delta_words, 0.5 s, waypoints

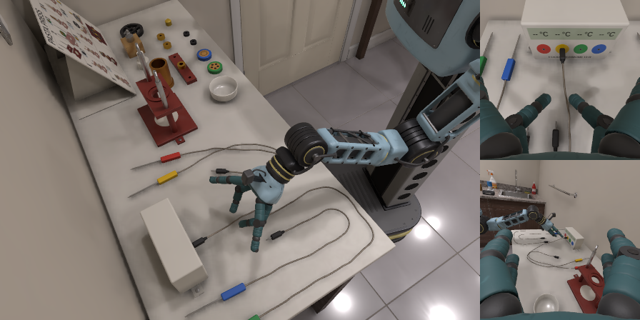R -84 410 832, 10 7 -99, -97 -20 -11, 112, tips 19 -66 131, 19 66 131, -19 66 131, -19 -66 131. L -46 666 300, -68 63 -39, -50 0 87, 112, tips 19 92 115, 19 -92 115, -19 -20 131, -19 20 131. Base. Camera 757, -4 83 56, 100 5 0

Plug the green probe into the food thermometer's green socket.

R right 0 tipaway 0 L right 61 down 42 away 28 tipaway 0t500500499i500500500m500500500r500500500 B500500500
